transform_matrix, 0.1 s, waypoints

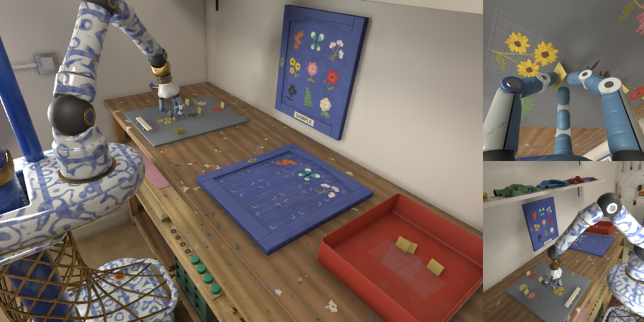R 470 316 39, 21 -1 -98, 97 -9 21, 15, tips 0 -17 145, 13 8 145, -12 7 144. Base. Camera -41 -865 593, 50 68 -53, 82 -58 3
matrix: 0.094 0.972 0.214 0.470 0.996 -0.094 -0.013 0.316 0.008 0.214 -0.977 0.039; gripper: 0.015; thumb: 0.000 -0.017 0.145; index: 0.013 0.008 0.145; middle: -0.012 0.007 0.144
base: 0.000 0.000 0.000

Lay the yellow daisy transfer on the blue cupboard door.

matrix: 0.078 0.973 0.215 0.469 0.997 -0.078 -0.009 0.315 0.008 0.215 -0.977 0.033; gripper: 0.024; thumb: 0.000 -0.020 0.147; index: 0.018 0.010 0.147; middle: -0.017 0.010 0.147
